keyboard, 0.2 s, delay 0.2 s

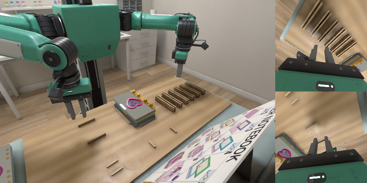R -199 331 367, 0 100 0, -96 0 -29, 24. L 208 328 665, 0 100 -1, -38 -1 -93, 24. Base. Camera 449, 0 55 84, 100 0 0

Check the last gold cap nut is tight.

esc
